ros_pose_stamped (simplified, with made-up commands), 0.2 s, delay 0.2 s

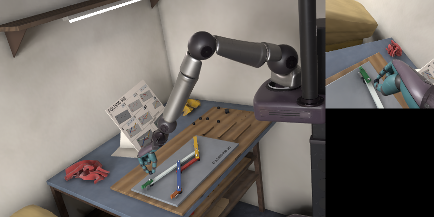R 561 323 844, -1 0 -100, 98 22 -1, 3, tips 15 33 125, 16 59 126, 6 43 69, -10 41 62, -21 39 56. Base. Camera -252 1378 1661, 50 -77 -38, -86 -47 -18
pose: {position: {x: 0.5611, y: 0.3234, z: 0.8435}, orientation: {x: -0.626, y: -0.780, z: 0.003, w: 0.002}}
gripper: {position: 0.0031}
thumb: {thumb_x: 0.0148, thumb_y: 0.0332, thumb_z: 0.1247}
index: {index_x: 0.0159, index_y: 0.0592, index_z: 0.1261}
middle: {middle_x: 0.0064, middle_y: 0.0434, middle_z: 0.0694}
ring: {ring_x: -0.0096, ring_y: 0.0407, ring_z: 0.0621}
little: {little_x: -0.0209, little_y: 0.0393, little_z: 0.0561}
base: {forward: 0.0000, left: 0.0000, turn_left: 0.000}

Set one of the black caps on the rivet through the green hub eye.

pose: {position: {x: 0.5581, y: 0.3450, z: 0.8337}, orientation: {x: -0.629, y: -0.777, z: -0.001, w: -0.001}}
gripper: {position: 0.0004}
thumb: {thumb_x: 0.0158, thumb_y: 0.0379, thumb_z: 0.1237}
index: {index_x: 0.0165, index_y: 0.0546, index_z: 0.1249}
middle: {middle_x: 0.0063, middle_y: 0.0433, middle_z: 0.0699}
ring: {ring_x: -0.0097, ring_y: 0.0409, ring_z: 0.0619}
little: {little_x: -0.0206, little_y: 0.0393, little_z: 0.0561}
base: {forward: -0.0001, left: 0.0001, turn_left: 0.000}
